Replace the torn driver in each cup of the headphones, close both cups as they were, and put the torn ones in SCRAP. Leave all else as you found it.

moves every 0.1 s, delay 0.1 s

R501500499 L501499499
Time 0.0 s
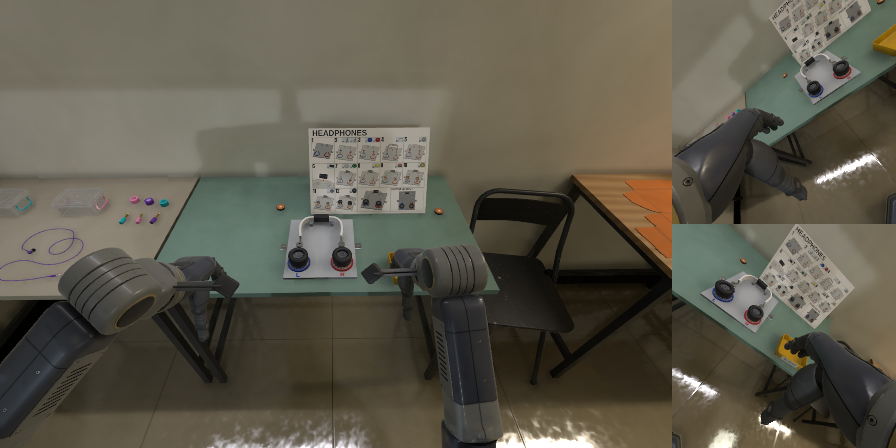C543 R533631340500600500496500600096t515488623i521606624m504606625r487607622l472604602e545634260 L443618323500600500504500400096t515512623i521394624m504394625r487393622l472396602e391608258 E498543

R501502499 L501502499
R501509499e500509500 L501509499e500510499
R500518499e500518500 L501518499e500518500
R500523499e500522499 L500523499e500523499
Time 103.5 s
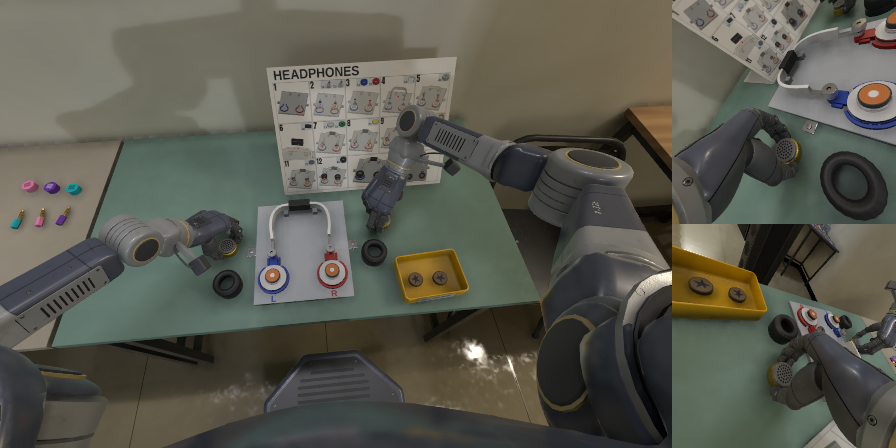C560 R527658345500600500443500418036t515522624i524572625m506573625r491541557l479540552e582583312 L435658326500600500449500414036t515479624i524428625m506428625r490459557l479459552e376585243 E495560

R500476498r499501499l500501499 L502474498t500483496r500499499l500499499
R499474497500499500500 L506473496
R495480493500492500500e498487506 L517481487
R489487487500483500500r500502499 L530491479r499499499l500500499
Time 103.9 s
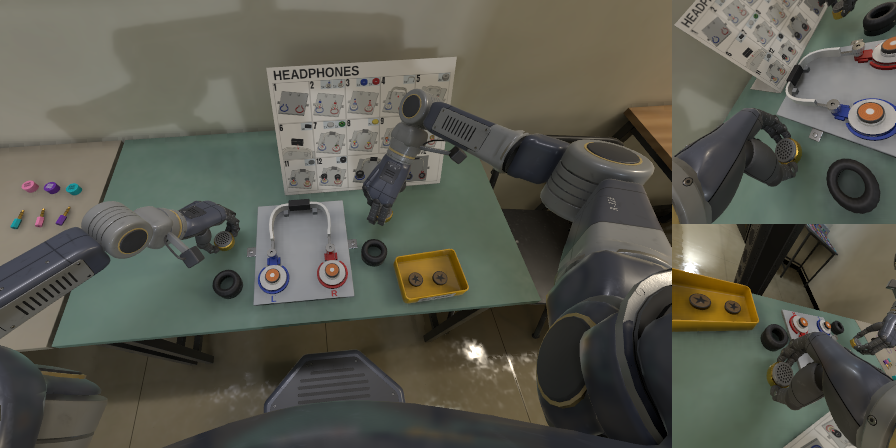C560 R526648344500600500447500415036t515522624i524572625m506573625r490541556l478541551e584578313 L438647324500600500449500414036t514479624i524428625m506428625r490459557l478458552e375581242 E495560

R482494479500473500500 L538497474
R477498473500466500500 L541499473
R475500470500463500500e468497514 L541500473
R474500470500462500500e465494514 L539501474
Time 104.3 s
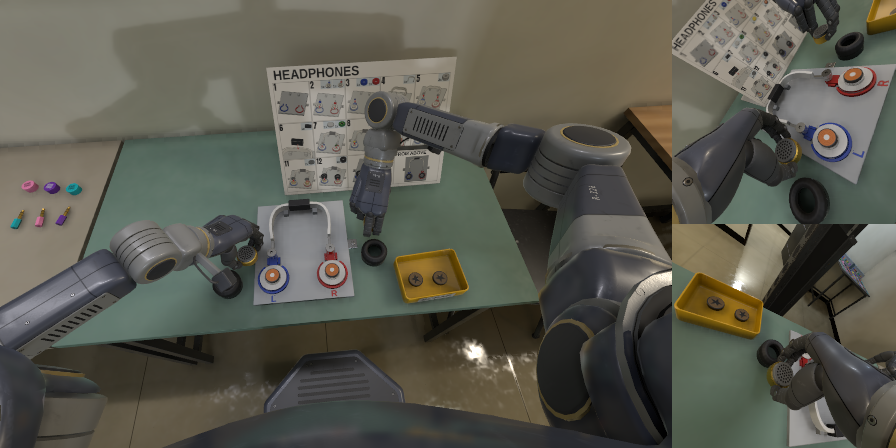C560 R517647334500600500492500400036t515522624i524572625m506573625r490543556l478541551e574576318 L455647313500600500449500414036t514479624i524428625m506428625r490458556l478458551e380593241 E495560

R474500470500462500500e463495512 L529504481
R475500469499462500500e463497509 L517507488
R475500470500463500500e462497507 L508505494
R475500471500463500500e460496505
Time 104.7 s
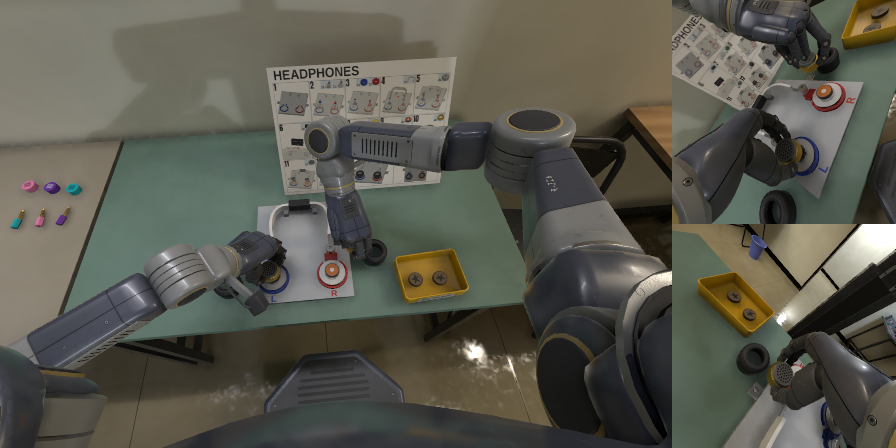C560 R506647321500600500548500412036t515522624i524572625m506573625r490543556l478541551e558575322 L464649307500600500449500414036t514479624i524428625m506428625r490458556l478458551e385600241 E495560

R477499473500466500500e461496503
R480501476500471500500e465496501
R487504483500481500500e476501499
R494507491500490500500 L501500499
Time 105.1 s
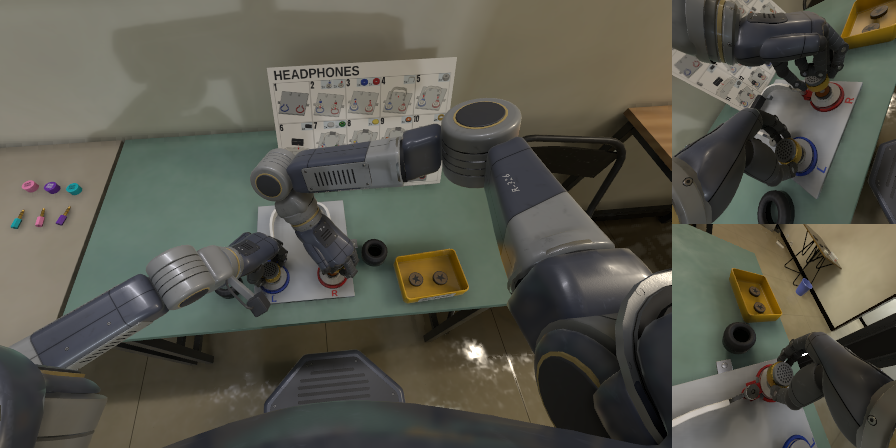C560 R497648311500600500580500440036t515522624i524572625m506573625r490543556l478541551e544573323 L464649307500600500449500414036t514479624i524428625m506428625r490458556l478458551e385600241 E495560

R499505496500496500500
hold
R501500499
hold
hold
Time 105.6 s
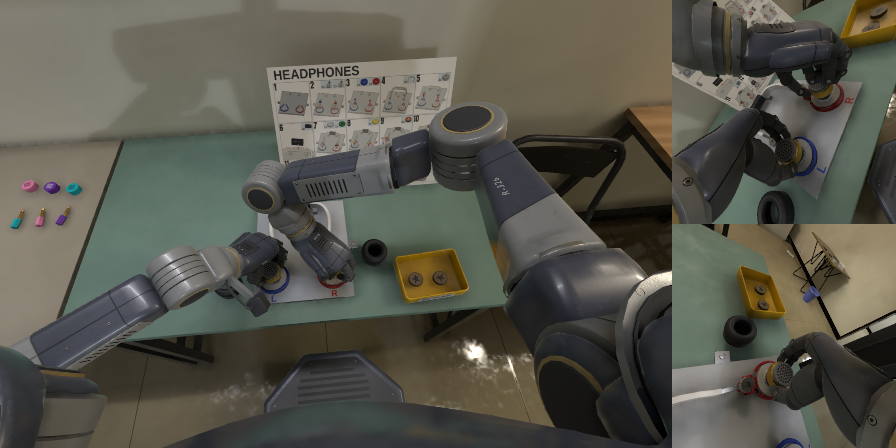C560 R497649310500600500582500443036t515522624i524572625m506573625r490543556l478541551e543574322 L464649307500600500449500414036t514479624i524428625m506428625r490458556l478458551e385600241 E495560

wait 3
R502499500
hold
hold
R501500499
hold
hold
R501501499 L501502499
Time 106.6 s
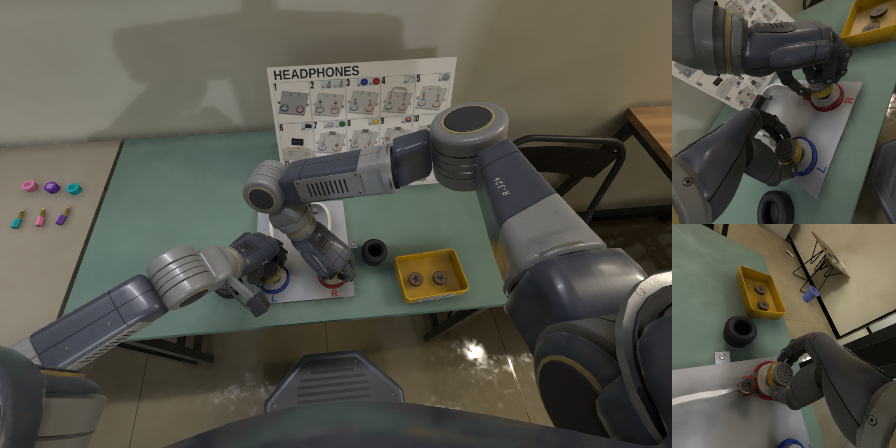C560 R497649310500600500582500443036t515522624i524572625m506573625r490543556l478541551e543574322 L464649307500600500449500414036t514479624i524428625m506428625r490458556l478458551e385600241 E495560

R501503499 L501504499
R501505499 L501506499
R501505499 L501506499
R501505499 L501506499
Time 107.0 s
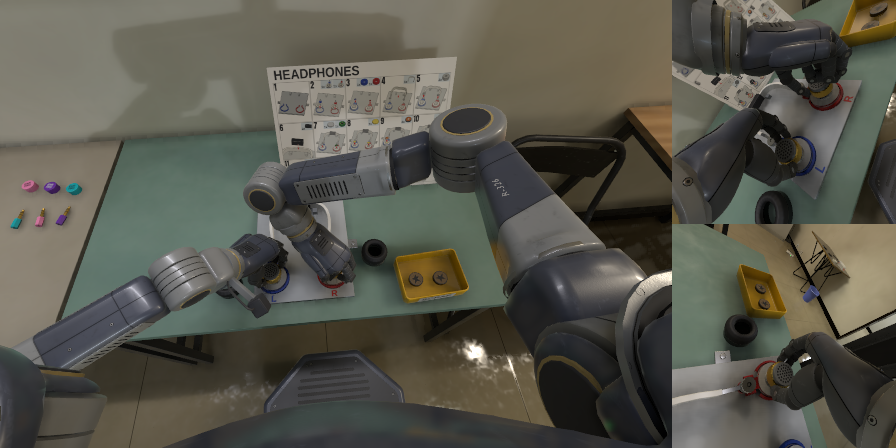C560 R497651310500600500582500443036t515522624i524572625m506573625r490543556l478541551e543575322 L464651307500600500449500414036t514479624i524428625m506428625r490458556l478458551e385601240 E495560

R501505499 L501506499
R501505499 L501504499
R500504499 Lt502483496i498508499r500499500
hold
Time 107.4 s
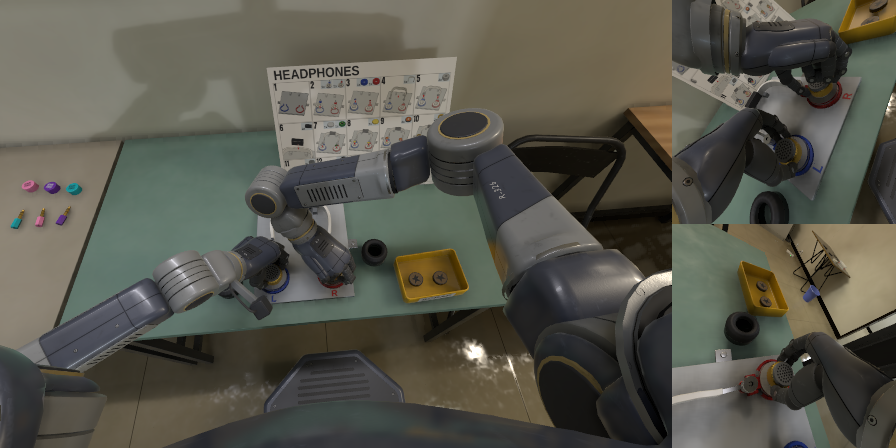C560 R497653310500600500582500443035t515522624i524572625m506573625r490543556l478541551e543576322 L464653307500600500449500414036t514479624i524428625m506428625r490458556l478458551e386601240 E495560

Rt502516497m500491497l500501500
hold
hold
R501501500
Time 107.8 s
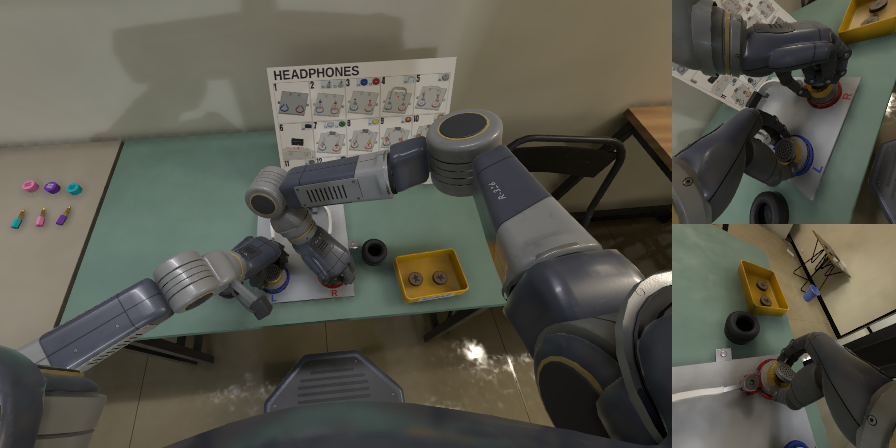C560 R497653310500600500582500443036t515521624i524572625m506572625r490543556l478542551e542577322 L464653307500600500449500414036t515479624i523428625m506428625r490457556l478458551e386601240 E495560

hold
hold
hold
hold
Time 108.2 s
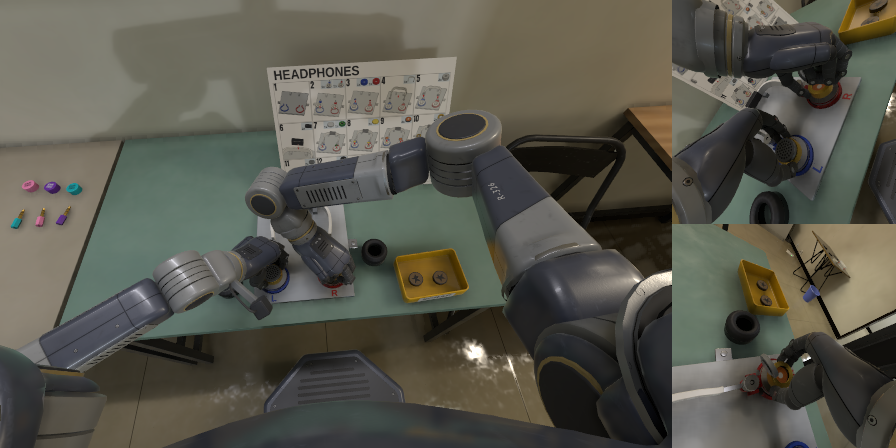C560 R497653310501600500582499443036t515521624i524572625m506572625r490543556l478542551e542577322 L464653307500600500449500414036t515479624i523428625m506428625r490457556l478458551e386601240 E495560

hold
hold
hold
hold
